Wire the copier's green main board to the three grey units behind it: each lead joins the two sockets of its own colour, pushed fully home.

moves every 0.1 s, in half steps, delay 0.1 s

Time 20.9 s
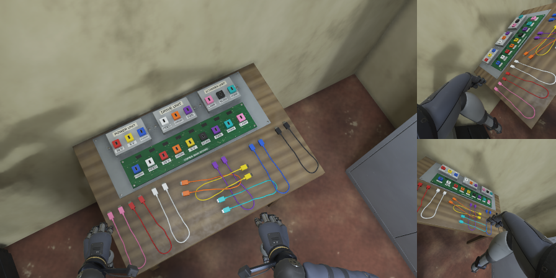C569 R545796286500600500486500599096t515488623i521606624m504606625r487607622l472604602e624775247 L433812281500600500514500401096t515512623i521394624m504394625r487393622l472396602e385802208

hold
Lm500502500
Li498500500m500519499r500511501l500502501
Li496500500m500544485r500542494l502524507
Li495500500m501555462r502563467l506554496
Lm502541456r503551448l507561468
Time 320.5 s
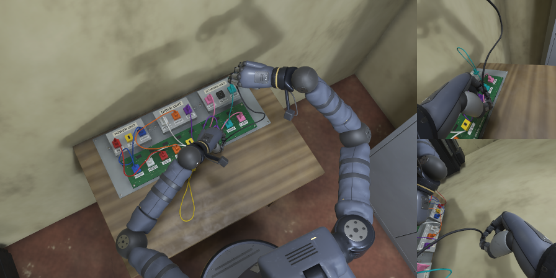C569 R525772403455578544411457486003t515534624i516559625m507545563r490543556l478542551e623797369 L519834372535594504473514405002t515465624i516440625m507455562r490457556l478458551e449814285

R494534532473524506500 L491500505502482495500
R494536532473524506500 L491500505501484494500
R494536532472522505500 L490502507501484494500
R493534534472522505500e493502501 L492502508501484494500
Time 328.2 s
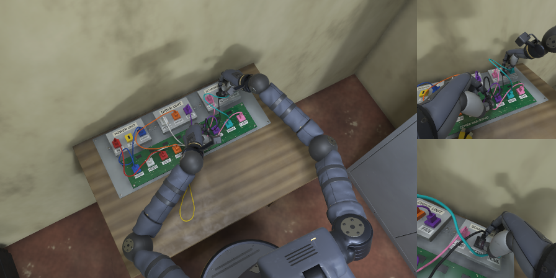C569 R520854437471595490453495588003t517534624i516559625m507545563r490543556l478542551e603818365 L507836382549583527548501412002t518465624i516440625m507455562r490457556l478458551e453823283

hold
Lt500466483
hold
hold
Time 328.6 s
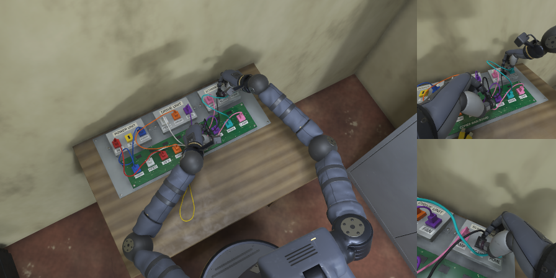C569 R520854436471595490453495588003t517534624i516559625m507545563r490543556l478542551e603818365 L507836382549583527548501412002t520465624i516440625m507455562r490457556l478458551e453823283

hold
R506516501497498503500 Lt499466484
R509522500495496506500
R513526501494496508500
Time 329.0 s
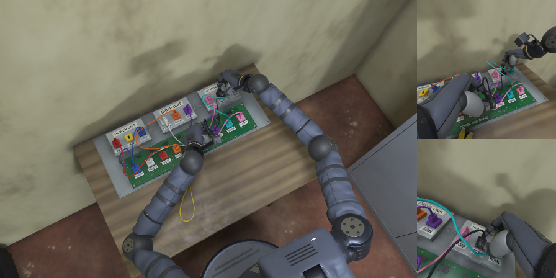C569 R520854436470595489452495588003t517534624i516559625m507545563r490543556l478542551e603818364 L507836382549583527548501412002t519465624i516440625m507455562r490457556l478458551e453823283

R513532501492498508500
R509536500
R507538499
hold
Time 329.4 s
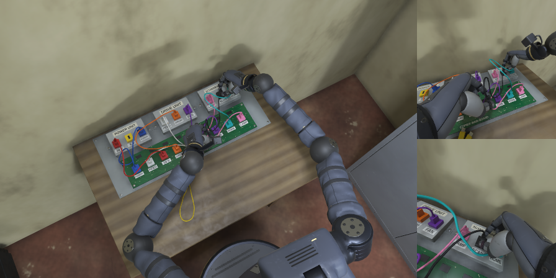C569 R521854436463592486451494587003t517534624i516559625m507545563r490543555l478542551e604820364 L507835382549583527548501412002t517465624i516440625m507455562r490457556l478458551e453823283

R504536500
R504536500
hold
hold
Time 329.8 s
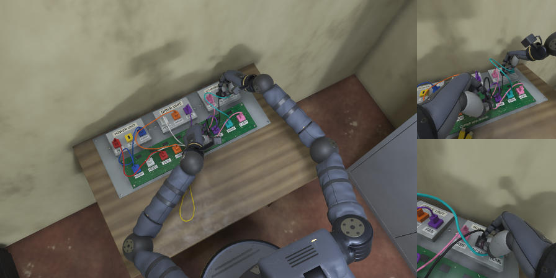C569 R521855436463592487452493587003t517534624i516559625m507545563r490543555l478542550e604820364 L507835381549583528548501412002t516465624i516440625m507455562r490457556l478458551e453823283

R506540501491496496500
R505542502487496494500
R504544502487496494500
R504546500
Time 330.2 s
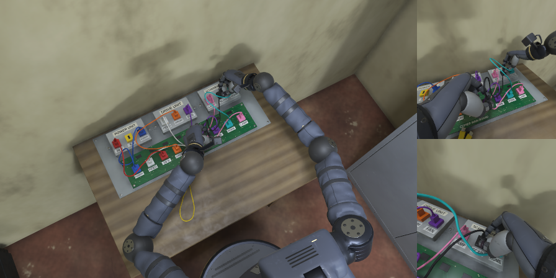C569 R521855437464592483450496587003t518534624i516559625m507545563r490543555l478542550e602819364 L507835381549583528548501412002t516465624i516440625m507455562r490457556l478458551e453823283

hold
hold
hold
hold
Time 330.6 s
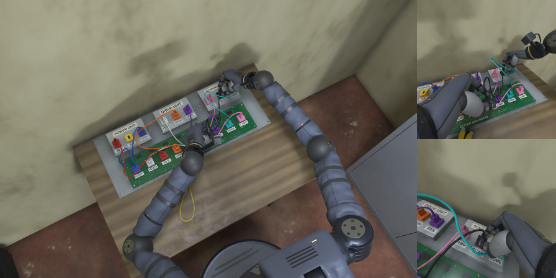C569 R521855437464591482449497586003t518534624i516559625m507545563r490543555l478542550e601818364 L507835381549583528548501412002t516465624i516440625m507455562r490457556l478458551e453823283

hold
R505548498
R505552498495498498500
hold
Lt502466483
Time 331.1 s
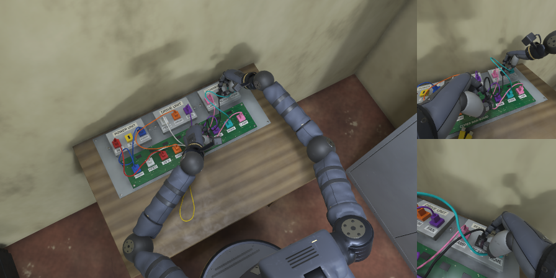C569 R521855437463591482449497586003t519534624i516559625m507545563r490543555l478542550e601818364 L507835381549583528548501412002t516465624i516440625m507455562r490457556l478458551e453823283

hold
hold
hold
hold
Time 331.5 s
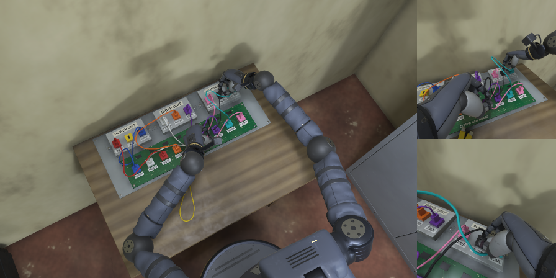C569 R521855437463591481449497586003t519534624i516559625m507545563r490543555l478542550e601819364 L507835381549583528548501412002t514465624i516440625m507455562r490457556l478458551e453823283

hold
hold
R503528499
R499510502t501534484i507465481
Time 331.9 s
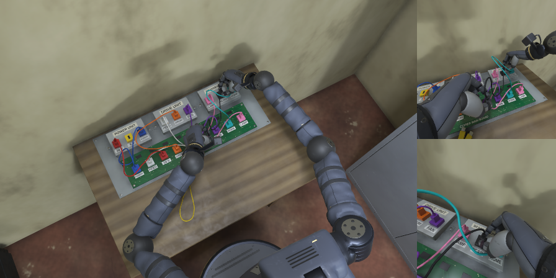C569 R521855437464591481449497586003t519534624i516559625m507545563r490543555l478542550e601819364 L507835381549583528548501412002t512465624i516440625m507455562r490457556l478458551e453823283

R497508501t500526489i505473487m500500502r499499502l500499501
Rt498509497i502491496m500499507r500498506l501499503
Rt497496501i500504500m500499506r500498509l501498508 Lt508466484
Rt497494501i499505500m499499508r500498509l501498505
